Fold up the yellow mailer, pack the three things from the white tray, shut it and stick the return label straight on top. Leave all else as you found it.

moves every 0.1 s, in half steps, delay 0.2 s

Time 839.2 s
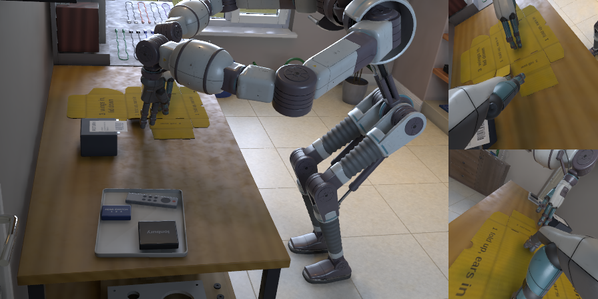C528 R467708732499600496495496400119t522488651i530630654m506630654e517639858 L468701647522584450534446423035t572372591i537323619m506310625e562642609

hold
hold
hold
Lm500500501
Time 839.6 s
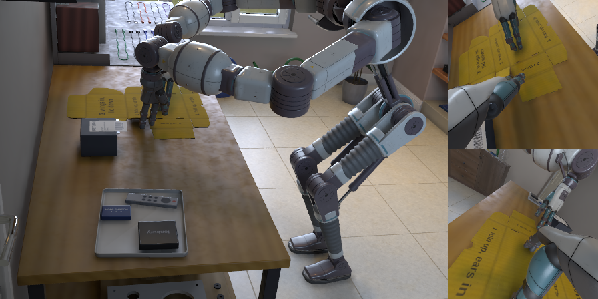C528 R467708732499600496495496400119t522488651i530630654m506630654e517639858 L467701651521584450534446423035t572372591i537323619m506310625e561642610

hold
hold
hold
Lm500502502
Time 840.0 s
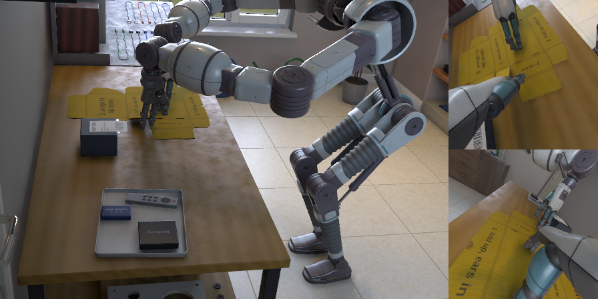C528 R467708732499600496495496400119t522488651i530630654m506630654e517639858 L467701651521584451534446423035t572372591i537323619m506310626e561642610

hold
Lm500502501
Lm500499498
Lm500500499
L494504498
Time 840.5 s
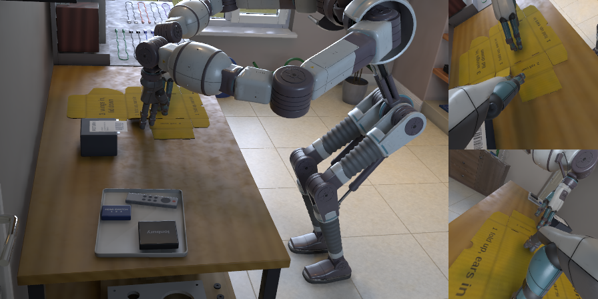C528 R467708732499600496495496400119t522488651i530630654m506630654e517639858 L467701651521584451534446423034t572372591i537323619m506311626e561642610

L496488500
L495474502m500501502
L494468511m500500501
L491472518
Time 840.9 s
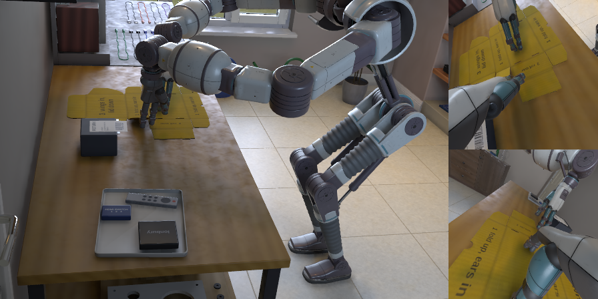C528 R467708732499600496495496400119t522488651i530630654m506630654e517639858 L467698651521584450534446423035t572372591i537323619m506311626e561641610

L491478524m500499499e486484510
L488480532e482484513
L488478545e475486521
L485480556e471492527
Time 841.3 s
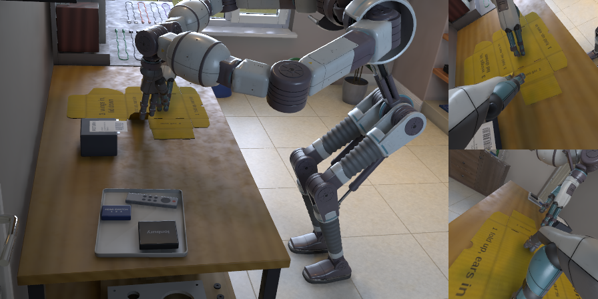C528 R467708732499600496495496400119t522488651i530630654m506630654e517639858 L466692656521584450534446423034t572372591i537323619m506311627e558638612

L483490564e468496533
L482508566e470504536
L482528560m501499498e472512534
L484544549e477520532
